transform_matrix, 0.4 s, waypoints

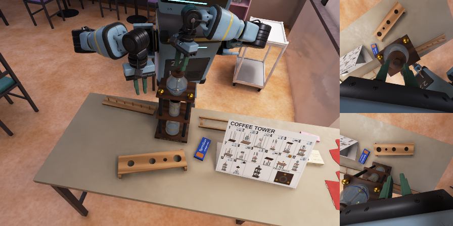R 449 -284 456, 9 2 -100, 20 -98 0, 20. L 342 -105 494, 7 -12 -99, -89 -46 0, 36. Base. Camera 1057 -285 993, -66 14 -74, 15 99 5
right matrix: 0.975 0.201 0.090 0.449 0.200 -0.980 0.018 -0.284 0.092 0.000 -0.996 0.456; gripper: 0.020
left matrix: 0.453 -0.889 0.066 0.342 -0.880 -0.458 -0.125 -0.105 0.141 -0.002 -0.990 0.494; gripper: 0.036
base: 0.000 0.000 0.000

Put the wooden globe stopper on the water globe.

right matrix: 0.975 0.201 0.090 0.449 0.200 -0.980 0.018 -0.283 0.092 0.001 -0.996 0.457
left matrix: 0.453 -0.889 0.066 0.330 -0.880 -0.458 -0.124 -0.030 0.140 -0.002 -0.990 0.512
